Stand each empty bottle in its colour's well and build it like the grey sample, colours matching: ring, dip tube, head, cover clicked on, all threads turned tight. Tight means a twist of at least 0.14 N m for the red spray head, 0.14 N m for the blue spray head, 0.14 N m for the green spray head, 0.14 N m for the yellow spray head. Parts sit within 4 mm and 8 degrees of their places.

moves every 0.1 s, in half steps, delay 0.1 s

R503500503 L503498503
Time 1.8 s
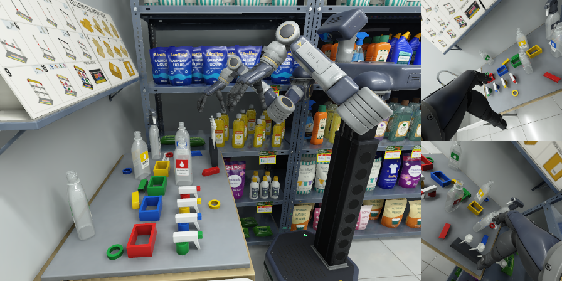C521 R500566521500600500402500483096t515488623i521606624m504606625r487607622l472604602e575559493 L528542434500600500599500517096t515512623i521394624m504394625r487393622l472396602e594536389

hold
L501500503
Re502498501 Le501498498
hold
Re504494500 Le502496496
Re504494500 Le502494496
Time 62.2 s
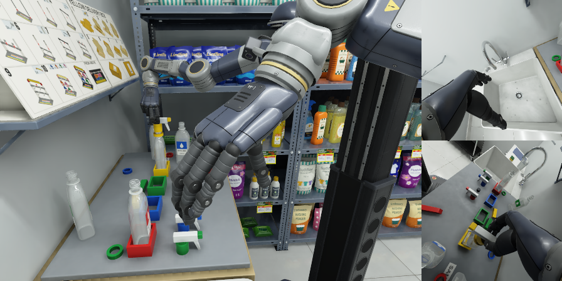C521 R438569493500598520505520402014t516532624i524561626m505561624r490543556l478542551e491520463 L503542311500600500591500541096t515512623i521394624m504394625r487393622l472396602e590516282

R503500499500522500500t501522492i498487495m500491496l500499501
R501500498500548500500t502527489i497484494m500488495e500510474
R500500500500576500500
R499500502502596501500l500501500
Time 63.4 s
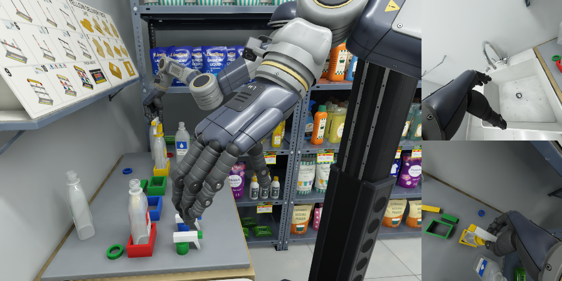C521 R438569494520598494405521523013t514533624i523560625m506561624r490543556l478542551e495530435 L503542311500600500591500541096t515512623i521394624m504394625r487393622l472396602e590516282

R503500503500608500500t505526489
R506500502500606500500
R504500502500596500500
R504500502500582500500
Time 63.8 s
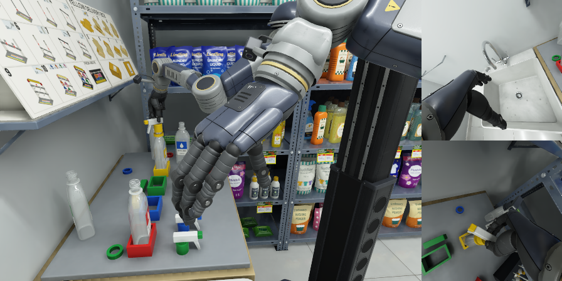C521 R438570494509598482450520584013t515533624i523560625m506561624r490543556l478542551e498530426 L503542311500600500591500541096t515512623i521394624m504394625r487393622l472396602e590516282

R502500501500552500500
R502500501500520500500
R502500501498504499500
hold
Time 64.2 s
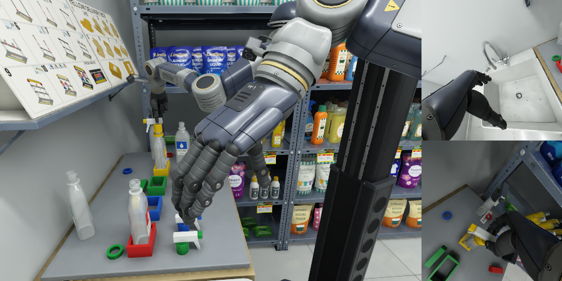C521 R438570494503598480478520596013t515533624i523560625m506561624r490543556l478542551e498530425 L503542311500600500591500541096t515512623i521394624m504394625r487393622l472396602e590516282

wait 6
Rt502515495i499491497m500493497
R502498501t500501500i500499500m500499500
R502496501t500499500i500501500m500501500
R502492501t500498500i500503500m500503500
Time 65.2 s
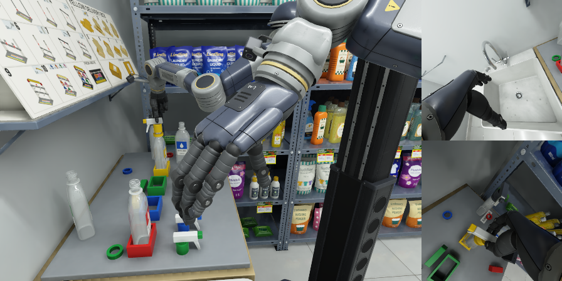C521 R437570494504598480478520595015t515531624i523561626m506561625r490543556l478542551e497529426 L503542311500600500591500541096t515512623i521394624m504394625r487393622l472396602e590516282

R502480501t500498500i500504500m500504500
R504468502500496500500t500494500i500508500m500507500r500499502l500499501e493480497
R504466502500476500500t500491500i500509500m500509500l501498503e493482495
R501470498500452500500r500498506l501498505e494488498
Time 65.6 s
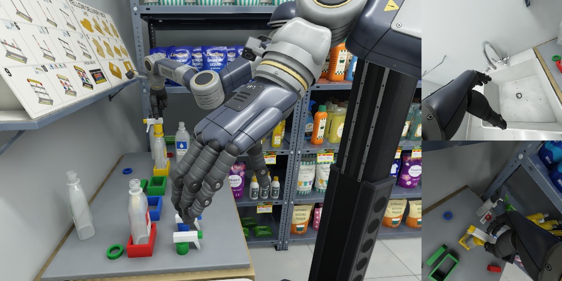C521 R437565494504598480475520595026t515526624i523568626m506568625r490542557l478542552e497527426 L502542311500600500591500541096t515512623i521394624m504394625r487393622l472396602e590516282

R501482498500426500500r500499504l501499503
R499492497500408500500
R500500500500398500500r500500502l500500502
R500500500500396500500
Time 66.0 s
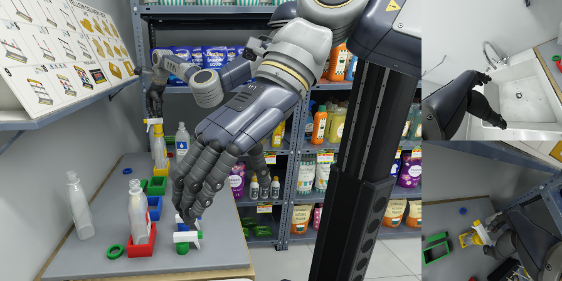C521 R437562493515598486427521565037t514521624i523572626m506573625r490541562l478540556e496526426 L503542311500600500591500541096t515512623i521394624m504394625r487393622l472396602e590516282

R503500499500398500500r500500502e484490541
R502498496500396500500r500500502l500500502
R502498494500396500500r500500502
R503500497500398500500e484484556
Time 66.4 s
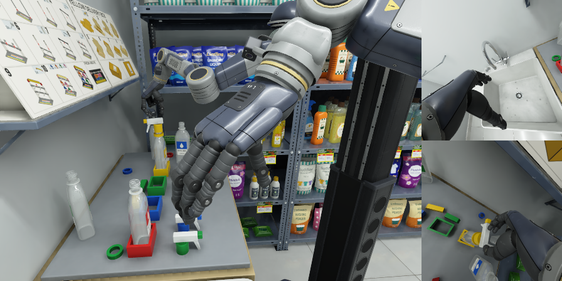C521 R437562493521598501402521494037t514520624i523572626m506573625r490541564l478540558e493525435 L503542311500600500591500541096t515512623i521394624m504394625r487393622l472396602e591516282

R505500498499398502500r500499501l501499501
R505498498499396502500
R507498499500396500500
R507498499500398500500
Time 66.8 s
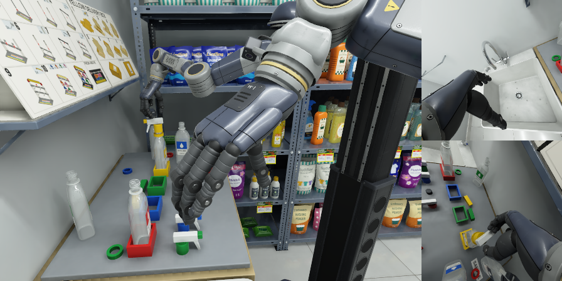C521 R437562493514598515435521427037t515520624i523572626m506573625r490540566l479539560e490522448 L503542311500600500591500541096t515512623i521394624m504394625r487393622l472396602e590516282

R507498499500398500500e495470552
R507500499500400500500
R507498499499410502500
R506498501498424499500
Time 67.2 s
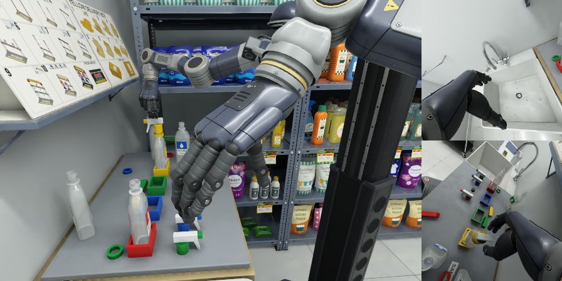C521 R438562493500598521503521402037t515520624i523572626m506573625r490540566l479539560e489517460 L502542311500600500591500541096t515512623i521394624m504394625r487393622l472396602e591516282

R504498500498454499500
hold
hold
hold
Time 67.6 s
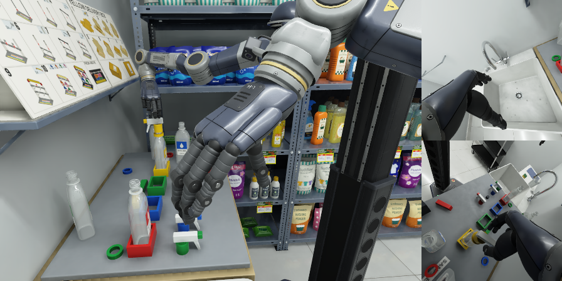C521 R438562493495598519530520407037t515520624i523572626m506573625r490540566l479539560e490514465 L503542311500600500591500541096t515512623i521394624m504394625r487393622l472396602e591516282

hold
hold
R505496498
hold
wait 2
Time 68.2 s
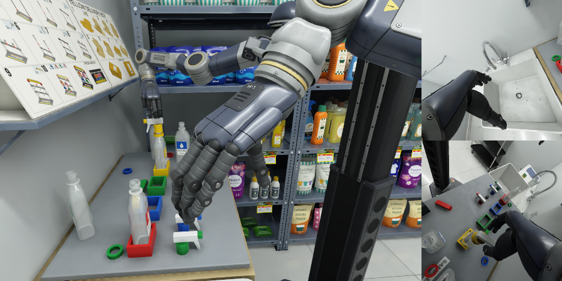C521 R438562493495598519530520407037t515520624i523572626m506573625r490540566l479539560e489514464 L503542311500600500591500541096t515512623i521394624m504394625r487393622l472396602e591516282

R504516500509504504500t500505500i500494499m500496500
R505534498515508506500
R505536498511506505500i500495500m500496501
R504526500t500504500i500496500m500496500
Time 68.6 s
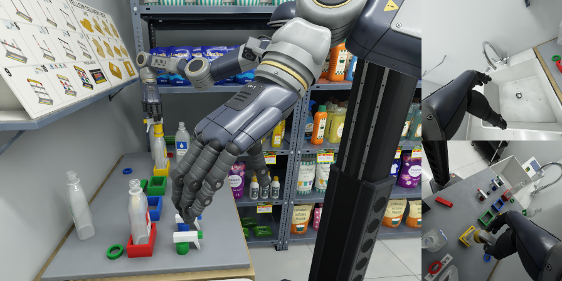C521 R438567493493596526526527407029t515525624i523567625m506570625r490540566l479539560e490519460 L503542311500600500591500541096t515512623i521394624m504394625r487393622l472396602e591516282

R504514500t500504500i500496500m500496500
R504506500500504500500t500504500i500495500m500495500
R502502501500524500500t500504500i500496500m500496500
R500500500500550500500t500504500i500496500m500495500
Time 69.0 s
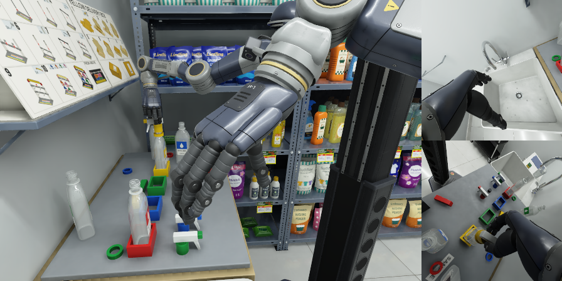C521 R438570493494596527522528407020t515529624i523562625m506564625r490540566l479539560e491521459 L503542311500600500591500541096t515512623i521394624m504394625r487393622l472396602e591516282

R500500500500578500500t500499500i501500500m500495500e500508474
R498500499499598502500t501505499i500499500m500498499
R498500499500606500500t503517495i499495498m500494497r500501498l500501498
R499500502500606500500t504528490i498489496m499490495r500500497l501500497e505514452
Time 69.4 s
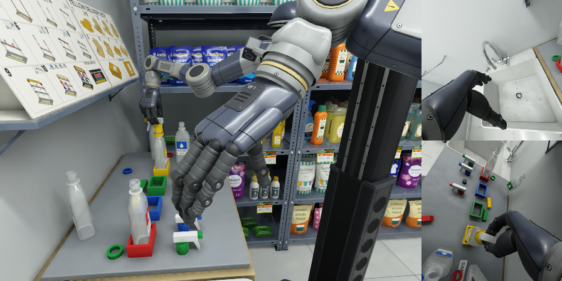C521 R438570493510596525463527411017t514529624i524560625m506562625r490540566l479539560e491523454 L503542311500600500591500541096t515512623i521394624m504394625r487393622l472396602e590516282

R500498504502606501500t504527489i498488495m499487494l501500497
R500498504500608500500t504527490i498487495m499486494r500500497l501500497
R503498503500608500500t504526490r500500497e509512449
R503498503501606498500l500500498
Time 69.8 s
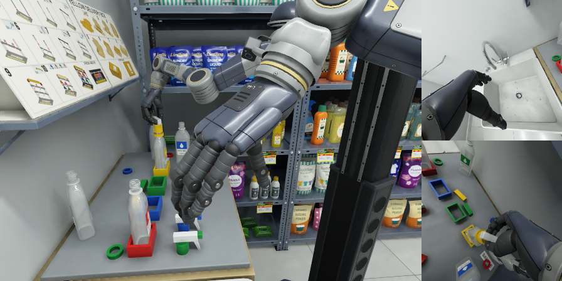C521 R438570494526596509410527465014t514532624i524559625m506562625r491540562l479539556e493527444 L502542311500600500591500541096t515512623i521394624m504394625r487393622l472396602e590516282

R503498503501606498500r500500497l500500498
R503498503501608498500e511504455
R505498504500608500500r499501497l500501498
R505498504500606500500
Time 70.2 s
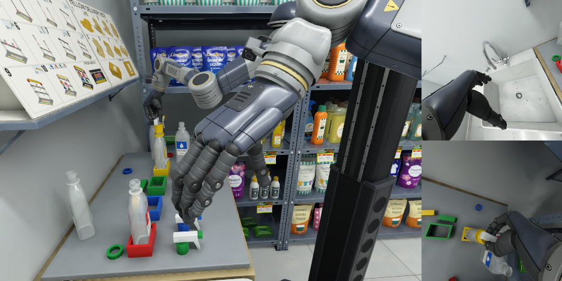C521 R438570494525596488413528541014t515532624i524559625m506562625r491540559l479539553e495529434 L503542311500600500591500541096t515512623i521394624m504394625r487393622l472396602e590516282

R506498502501596498500
R504498500501580498500r500501499l500501499e499490487
R504498502500548500500
hold
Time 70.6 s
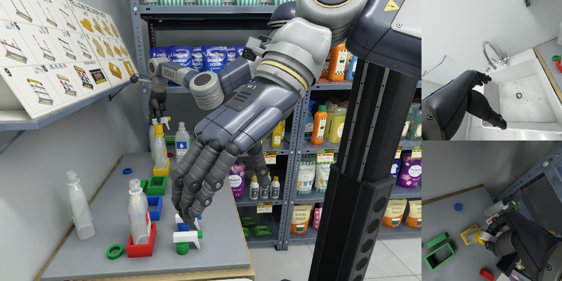C521 R438570494513596475456528585014t515532624i524559625m506562625r490541557l478541552e496528429 L503542311500600500591500541096t515512623i521394624m504394625r487393622l472396602e590516282

Rr500501499l500501499
hold
Rt502520493i498490497m499490496
R503496499t501507498i499497499m500496499
Rt500499500i500501500m500501500r500499501l500499501
R503494499t500498500i500502500m500502500
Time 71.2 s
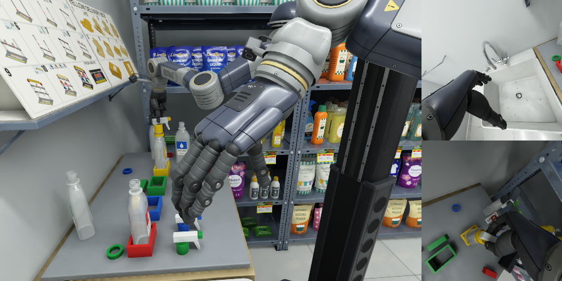C521 R438570494512596475458528587015t515531624i523560625m506562625r490542556l478542551e496528428 L503542311500600500591500541096t515512623i521394624m504394625r487393622l472396602e590516282

R502492501t500497500i500503500m500503500
R502480501t500497500i500504500m500504500
R504468500500498500500t500492500i500510500m500509500r500500503l500500502
R503466499500478500500m500507500r500499503l500500503
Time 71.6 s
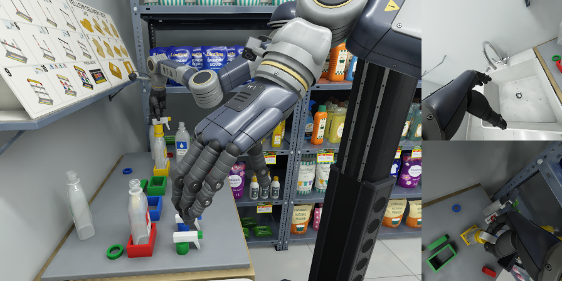C521 R438567494512596475458528586023t515527624i524564625m506567625r490541557l478541552e495527428 L503542311500600500591500541096t515512623i521394624m504394625r487393622l472396602e590516282

R501470498500452500500r500501505l501499503
R500482500500426500500r500500505
R500494500500406500500i500501500l501498504e491492520
R501500498500398500500r500499503
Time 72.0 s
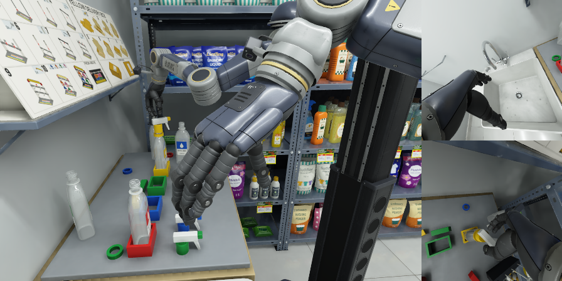C521 R438562493522596482426528561036t514521624i524572625m506573625r490541563l478540555e494525430 L503542311500600500591500541096t515512623i521394624m504394625r487393622l472396602e590516282

R500500496500398500500
R502500496500398500500r500500502l500500502
R503498497500396500500e486486542
R505498498500396500500
